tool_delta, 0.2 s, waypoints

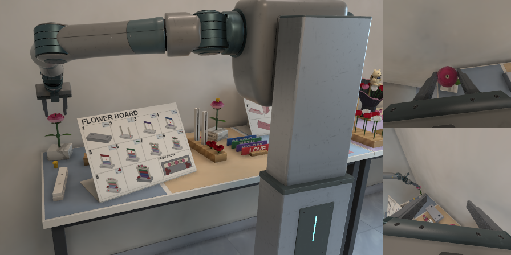R 200 101 1623, -91 35 21, 31 25 92, 128. L -588 377 1363, -26 79 55, 91 0 42, 63. Base. Camera 585, 0 31 95, 100 -1 0

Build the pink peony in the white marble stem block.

R500500500500500500500 L518502456500500500497 B500500500
